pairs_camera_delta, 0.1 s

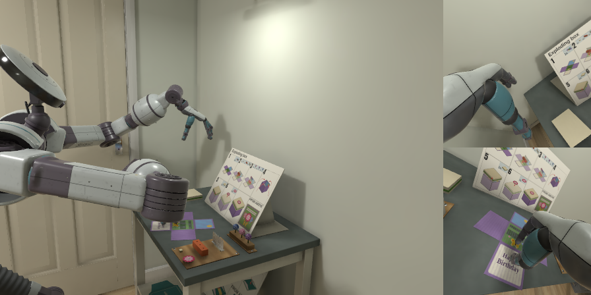R -215 300 1331, 4 97 23, 99 -7 11, 14, tips 21 34 153, 23 83 155, 9 54 93. L -129 -56 1706, -2 98 21, -93 6 -35, 119, tips 22 14 152, 30 -130 154, 6 -130 154. Base. Camera 1400, 2 -98 -21

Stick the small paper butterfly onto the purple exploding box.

R: position x=+0 y=+6 z=+1 rotation rx=-0.1 ry=+0.0 rz=+0.1 thumb thumb_x=+0 thumb_y=+0 thumb_z=+0 middle middle_x=+0 middle_y=+0 middle_z=+0 | L: position x=+0 y=+0 z=+0 | base forward=+0 left=+0 turn_left=+0.0
